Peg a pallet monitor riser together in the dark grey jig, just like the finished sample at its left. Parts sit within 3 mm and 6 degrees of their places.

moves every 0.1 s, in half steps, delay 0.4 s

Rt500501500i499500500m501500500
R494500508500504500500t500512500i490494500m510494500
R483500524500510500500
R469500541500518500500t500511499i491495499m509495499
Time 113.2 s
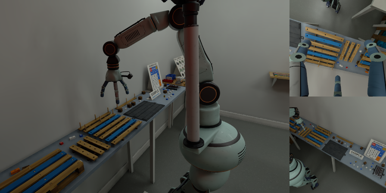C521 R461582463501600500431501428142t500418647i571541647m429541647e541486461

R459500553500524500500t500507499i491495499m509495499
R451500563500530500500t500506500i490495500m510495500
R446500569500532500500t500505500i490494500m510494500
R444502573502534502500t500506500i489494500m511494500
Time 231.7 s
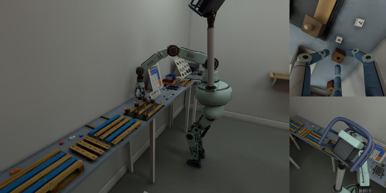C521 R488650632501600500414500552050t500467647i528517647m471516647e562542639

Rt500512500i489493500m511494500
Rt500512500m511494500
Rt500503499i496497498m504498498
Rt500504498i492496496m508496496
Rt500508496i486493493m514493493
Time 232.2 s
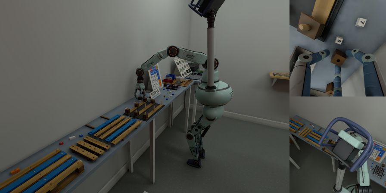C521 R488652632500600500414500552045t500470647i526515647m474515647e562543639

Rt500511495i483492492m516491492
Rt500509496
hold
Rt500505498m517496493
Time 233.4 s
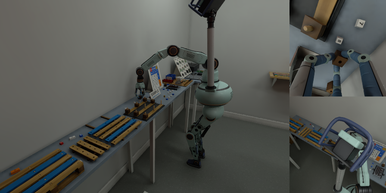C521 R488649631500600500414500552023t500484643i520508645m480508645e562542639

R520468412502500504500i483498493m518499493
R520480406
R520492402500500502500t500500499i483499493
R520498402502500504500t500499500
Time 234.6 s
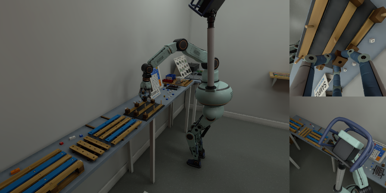C521 R499633579491600504415490551023t500485642i520507645m480508645e573528613

hold
hold
R500512500502502498500
R500522498504506496500
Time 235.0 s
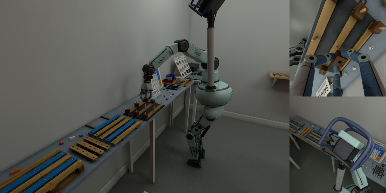C521 R501633572490599504415490551023t500484643i520507645m480507645e574529608

R498524498
R498520500
R500518500
R500520500i485497494m515497494
R500534500
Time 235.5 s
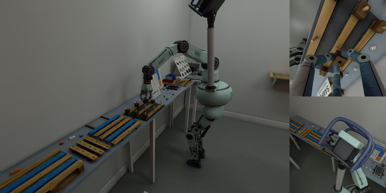C521 R501634572492600505415490552023t500484643i520507645m480508645e573532607

R500544500
R500542500t500503499
R500534500
R500520500
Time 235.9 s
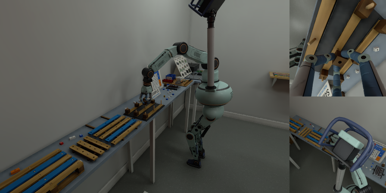C521 R501640572492600506416490553023t500484643i520507645m480508645e572535606

Rm515498494
hold
Rm516498494
Rt500502499i488497496m512497496
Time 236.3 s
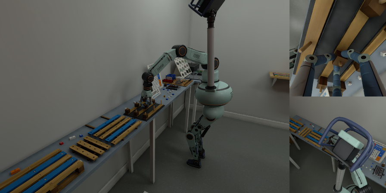C521 R501648572492600506416490553023t500485643i520507645m480508645e570540605

Rt500501500i496499499m504499499
Rt500499500i501500500m499500500
Rt500497500i503502500m497502500
Rt500495500i504503500m496503500
Rt500489502i506506500m494506500
Rt500489503i504506501m496505501
Rt500491503m498504501
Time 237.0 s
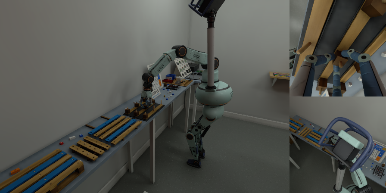C521 R501649572492600506416490553026t500484643i522507645m478508646e570540605

Rt500495502
Ri500502501
Rm500501500
R500498500t500499500i500501500
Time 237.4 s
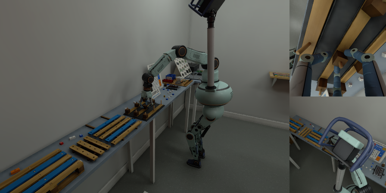C521 R501649572492600506416490553042t500473645i527513646m473513646e570540605

R500494500t500497500i502501500m498502500
R500478500
R500462506
R499454538498500500500
R496456572498498500500
R494460594498498502500
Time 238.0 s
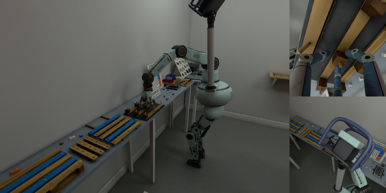C521 R501649572492600506416490553046t500469647i527516647m473515646e570540605

R492464600498498502500
R494472602498498502500
R494480604498498502500
R492488608498498502500
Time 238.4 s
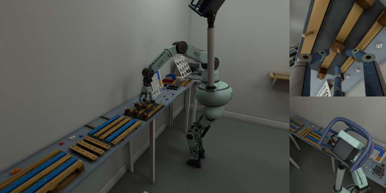C521 R501641578492600505416490553050t500467647i529516647m471517647e572531611

R492494608498498502500
R494500608498498502500
R494502606498498502500
R494508606498498502500
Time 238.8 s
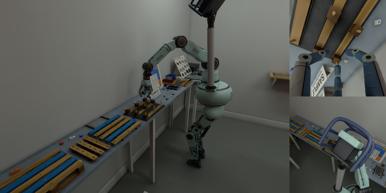C521 R499633603490599502415490551050t500467647i529516647m471517647e574522624

R492512608
R492516606498498502500
R494520604
R494524594498498502500
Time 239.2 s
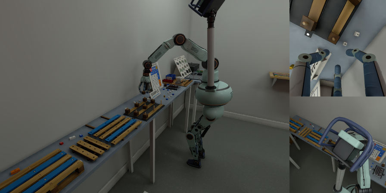C521 R497633626488599500414490550050t500467647i529516647m471517647e574518637

R494526584
R495520562500500502500
R497514540500500502500
R500506520
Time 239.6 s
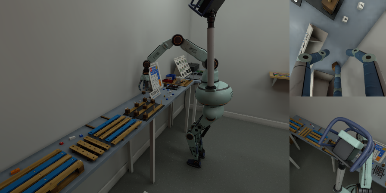C521 R496636649487599497414490549050t500467647i529516647m471517647e573521649

hold
hold
hold
R500514498
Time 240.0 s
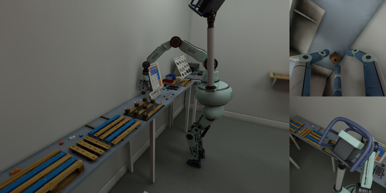C521 R495641664486599496413490549050t500467647i529516647m471517647e571525657

R500528498
R500530500
R500522500
R500512500
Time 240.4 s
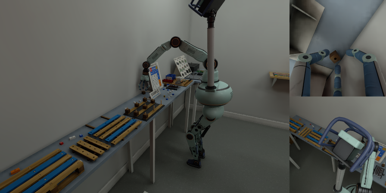C521 R495641664486599496413489549050t500467647i529516647m471517647e572525657

hold
hold
hold
R500502498
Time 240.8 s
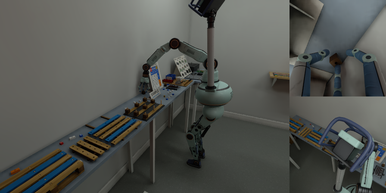C521 R495647664486599496413489549050t500467647i529516647m471516646e570528657

Rm500500501
Rm500500501
hold
R502502496
R504502490m500500501
R508502484
R510502480
R508500480m500499500
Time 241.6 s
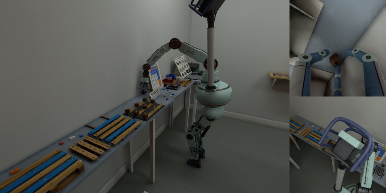C521 R495647664485599497413489549050t500467647i529516647m471517646e570528657

R508500480
R508500478
R508502480
R508502484
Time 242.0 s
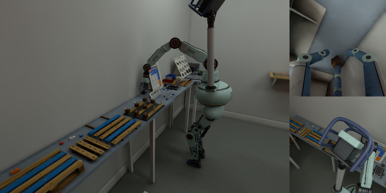C521 R496647661486599496413489549051t500467647i529516647m471517647e570527656

R506502488m501499499
hold
hold
R500500500
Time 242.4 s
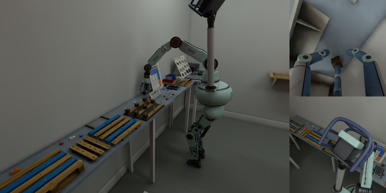C521 R498647657485599496413489549051t500467647i529516647m471517647e571525654

hold
R500498500
R500488500500502500500
R500478502500506498500
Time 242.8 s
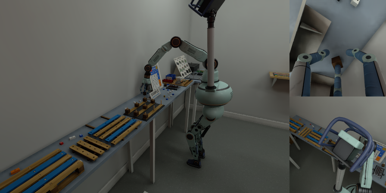C521 R499647655486599496413489549050t500467647i529516647m472516646e571525653

R500478504500514496500
R500484508498520492500
R500486510498526490500
R502490512500528490500
R502494514500530490500
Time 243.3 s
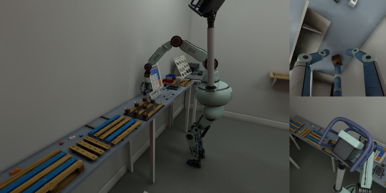C521 R499644656486599497415490552050t500467647i529516647m472516646e572523653

R502502514500528490500
R500506514500526492500
R500510512502522494500
R502510508502516494500
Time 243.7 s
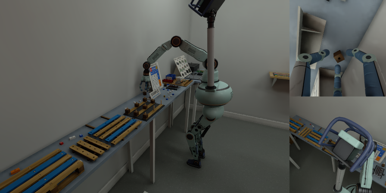C521 R499641658493600498426496568050t500467647i529516647m472516646e572523653

R500506504500510496500
R500502502500506498500
R500502500500502500500
hold
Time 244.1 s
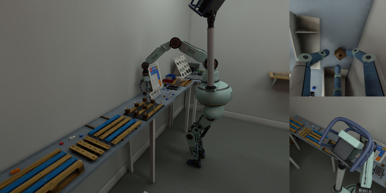C521 R500642661499600500440499580050t500467647i529516647m472516646e570527654

R500500500
R500500500500502500500
R498504502500508500500
R498508504500514500500
